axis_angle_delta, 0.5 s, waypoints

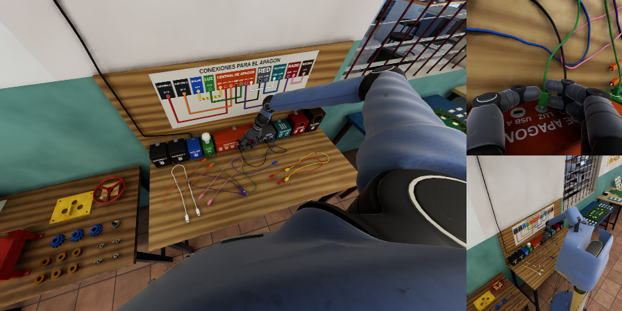R 727 -338 37, -1 38 -93, 1 93 38, 7, tips 0 -17 158, 15 9 161, -15 15 161. Base. Head -20 54. Camera 125 -34 884, 55 -20 -81, -34 -94 0

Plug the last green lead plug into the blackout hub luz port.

position: 1.3 -0.1 0.1; rotation: -0.26 -0.75 -0.61 0.1; gripper: 0.0; thumb: 0.0 1.1 -0.5; index: 0.0 -1.0 -0.5; middle: 0.0 -1.1 -0.5
base: 0.0 0.0 0.0
